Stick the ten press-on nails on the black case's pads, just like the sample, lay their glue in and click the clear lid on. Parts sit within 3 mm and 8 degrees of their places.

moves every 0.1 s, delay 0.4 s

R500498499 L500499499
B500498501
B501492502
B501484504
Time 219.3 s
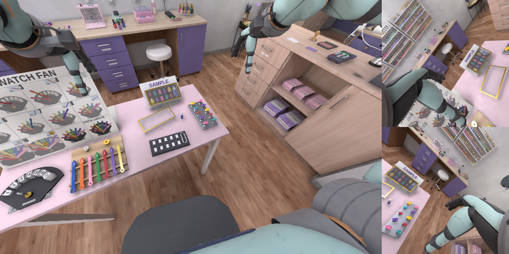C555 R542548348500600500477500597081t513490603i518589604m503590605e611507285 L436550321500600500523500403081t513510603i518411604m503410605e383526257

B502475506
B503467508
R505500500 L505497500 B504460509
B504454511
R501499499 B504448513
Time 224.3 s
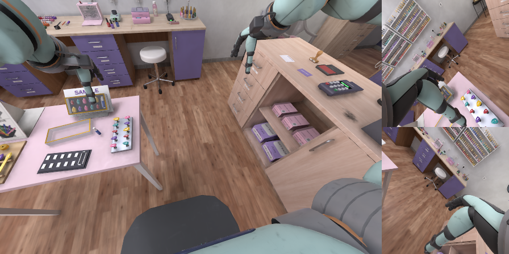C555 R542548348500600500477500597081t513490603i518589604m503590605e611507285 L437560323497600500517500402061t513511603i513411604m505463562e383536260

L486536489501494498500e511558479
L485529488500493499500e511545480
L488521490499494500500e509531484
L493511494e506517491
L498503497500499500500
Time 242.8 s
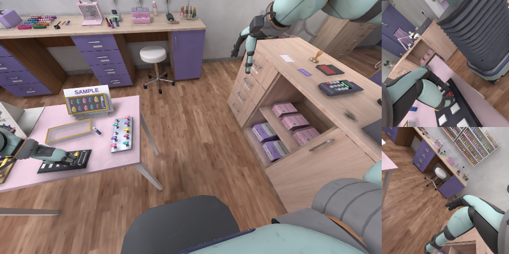C555 R542548348500600500477500597081t513490603i518589604m503590605e611507286 L390623289500600499401500485005t513474604i513450606m506463558e376580217

L501491499i501499500
L501483499500498500500
L502480501500493500500i501499500
L505480503500486500500i501499500e498496493
L510479506501477500500e499499489
L514478510501469500500i501499500e499498487
L519484514500466500500i501499500e501501491
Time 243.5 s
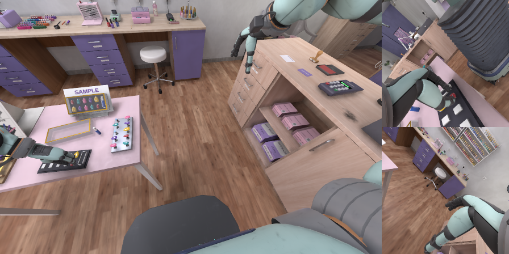C555 R542548348500600500477500597081t513490603i518589604m503590605e611507286 L390620289500600499401500483006t513474604i515449606m506463558e376578217

L523492517500466500500
L524497518501466500500
L524498519501465500500i501500500
L525499519501465500500e504509512
L525499518501466500500e506513519
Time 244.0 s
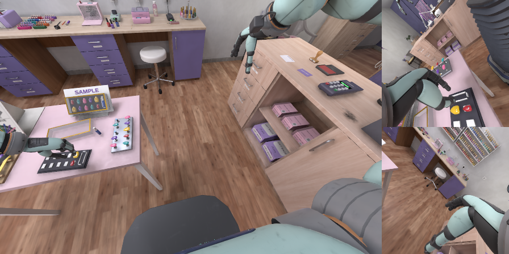C555 R542548348500600500477500597081t513490603i518589604m503590605e611507286 L396610294499600499419499441007t513474604i516448606m506463558e375577211

L525499518501466500500e508514526
L524499519501465500500e512515533
L525499519501465500500e517517539
L524500518501467499500e521518542
L520501514501473499500
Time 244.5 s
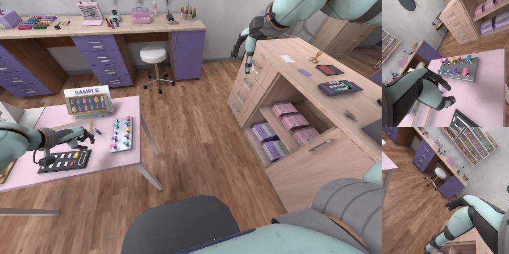C555 R542548348500600500477500597081t513490603i518589604m503590605e611507286 L408610305499600499471499404007t513474604i517447606m506463558e376580216

L515502510500481500500
L510501507500490500500
L506500504
hold
hold
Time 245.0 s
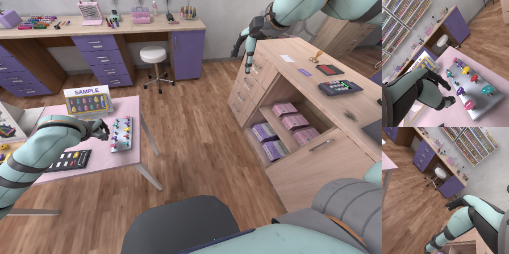C555 R542548348500600500477500597081t513490603i518589604m503590605e611507285 L421611315500600500531500405007t513474604i517447606m506463558e385588235

L500499499
hold
hold
hold
L499506499500499500500t500504501i496496500m500500505
L499513499500498501500
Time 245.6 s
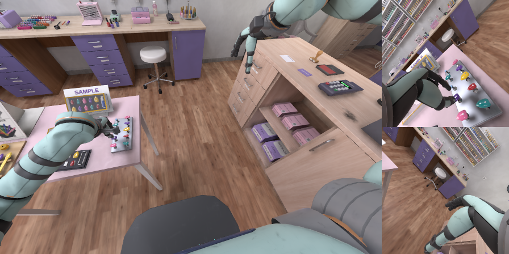C555 R542548348500600500477500597081t513490603i518589604m503590605e611507285 L424612317500600500539500408007t513474604i517447606m506463558e388590240

L499514499501498500500t500503500
L500511499501498500500i498499500
L500507499
L500503499
L500501499
hold
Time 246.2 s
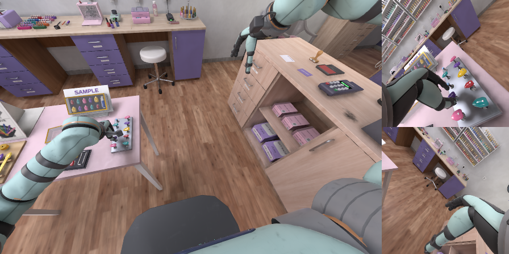C555 R542548348500600500477500597081t513490603i518589604m503590605e611507285 L423617317500600500542500409012t512478605i514444606m506463562e389592238

hold
hold
Lt500495500i500507499
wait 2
Lt500496500i500501500
Lt500498499i500503499m500500499
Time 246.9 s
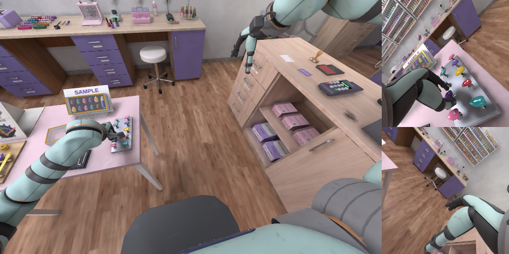C555 R542548348500600500477500597081t513490603i518589604m503590605e611507285 L423619317500600500542500409012t512478604i513443606m506463562e390593238

Lm500500497
L500497499t501497499i501505499
L500494499m500500497
L500489499
L500484499i500503499m500500498
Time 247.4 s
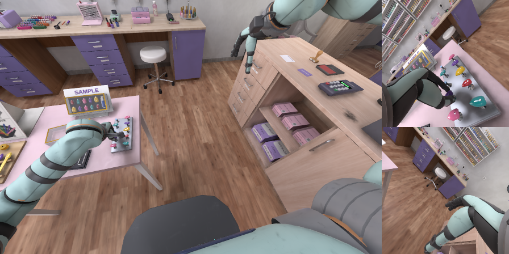C555 R542548348500600500477500597081t513490603i518589604m503590605e611507285 L423619317500600500542500409004t513473604i513449605m506463562e390593238

L500486499t500496499
L500492499
hold
hold
hold
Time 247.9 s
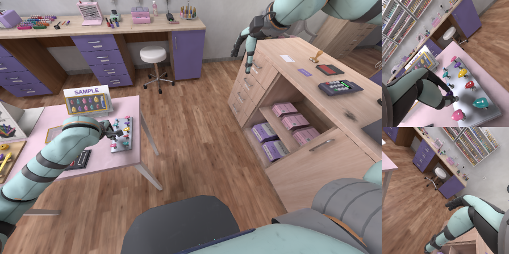C555 R542548348500600500477500597081t513490603i518589604m503590605e611507285 L423615317500600500542500409004t513473604i513450605m506463558e389592239

L493496496500507500500
L486492492500516500500
L479491488500524500500
L475492486500530500500
L473494486500534500500
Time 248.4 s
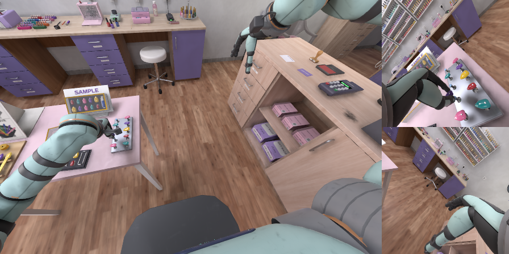C555 R542548348500600500477500597081t513490603i518589604m503590605e611507285 L423613317500600500541500409004t513473604i513450605m506463558e389592239

L472496486500535500500e485481470
L472497486500535500500e490485476
L472498486500535500500e494488485
L472499486500536500500e496492493
L473499486500536500500e498495501
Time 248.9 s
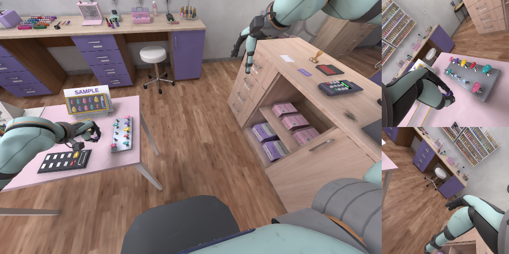C555 R542548348500600500477500597081t513490603i518589604m503590605e611507286 L411610311499600500490500401004t513473604i513450605m506463558e377581224

L474500486500536500500e499496508
L474502486500535500500e499495513
L475507487500535501500e501499518
L478511488500534501500
L484512490499528501500
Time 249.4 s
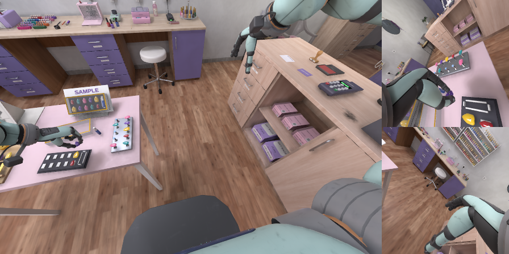C555 R542548348500600500477500597081t513490603i518589604m503590605e611508286 L395610304500600500431500428004t513473604i513450605m506463558e374575216

L489512493499520501500
L493508495499511501500
L496505496
L499502498500500501500
hold
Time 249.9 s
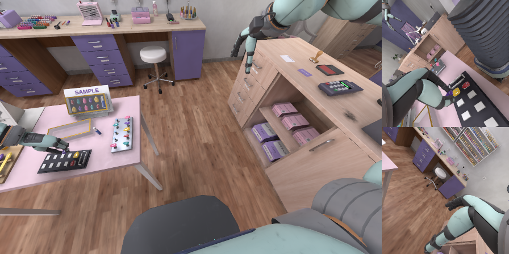C555 R542548348500600500477500597081t513490603i518589604m503590605e611507286 L383616298501600501402501478004t513473604i513450605m506463558e374574224

L501498499
hold
L501499499
L501505500
L501511501
L501510500
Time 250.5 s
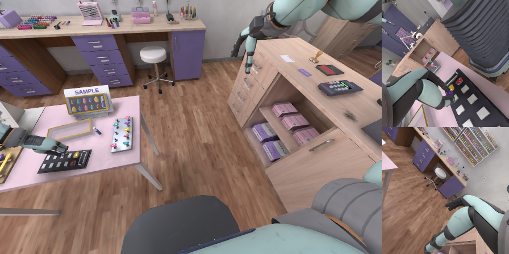C555 R542548348500600500477500597081t513490603i518589604m503590605e611507286 L382618297500600500401500484004t513473604i513450605m506463558e375575225

L501507499
L501504499
L501502499
hold
hold
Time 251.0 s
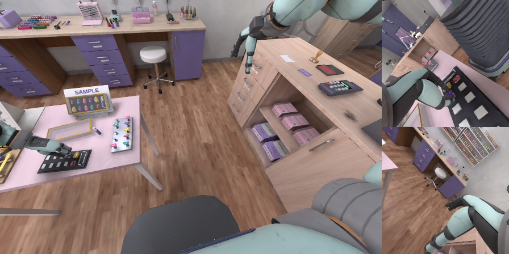C555 R542548348500600500477500597081t513490603i518589604m503590605e611507285 L382622297500600500401500484004t513473604i513450605m506463558e376577226

hold
Lt500502500i500499500
hold
Li500499500
Lt500502500i500499500
Lt500501500
hold
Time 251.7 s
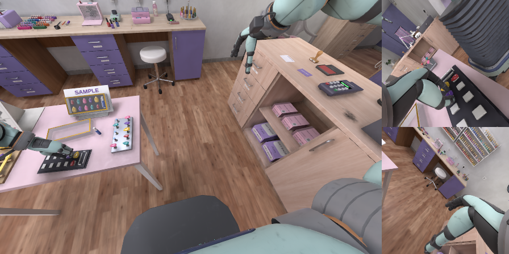C555 R542548348500600500477500597081t513490603i518589604m503590605e611507286 L382624297500600500401500484004t513473604i513450605m506463558e376578226

Li501499500
hold
hold
hold
L500491499i501500500
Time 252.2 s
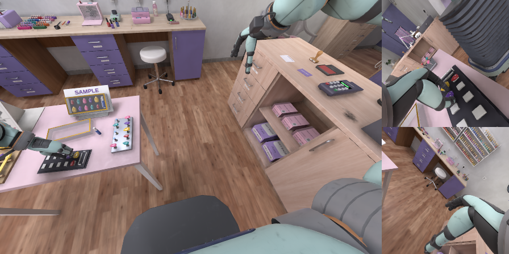C555 R542548348500600500477500597081t513490603i518589604m503590605e611507286 L382624297500600500401500484007t513476604i513449605m506463558e376578226

L501483500500499500500
L503478501500493500500
L505477504500485500500
L511477509500477500500i501500500
L517478515500470500500
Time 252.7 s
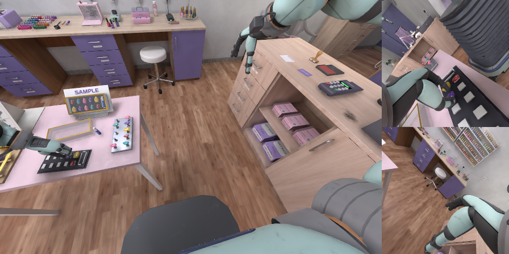C555 R542548348500600500477500597081t513490603i518589604m503590605e611507286 L382621297500600500401500483008t513476604i515448605m506463558e376577226

L522486520500466500500
L525493524501465500500e502507499
L526497525501465500500e504509503
L526498525501465500500i501500500e504507509
L527499525501465500500
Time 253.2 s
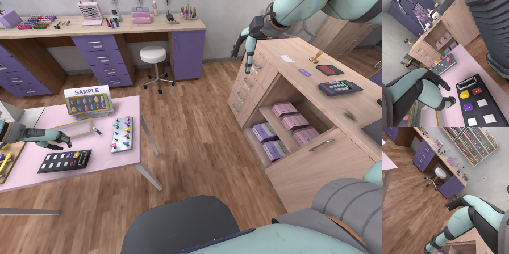C555 R542548348500600500477500597081t513490603i518589604m503590605e611507286 L387610303499600499416499446008t513476604i516448605m506463558e374573221

L527499525501465500500
L527498526501465500500
L527499526501465500500e516515535
L527500525501465500500i501500500e522518540
L526500524501466500500e526516542
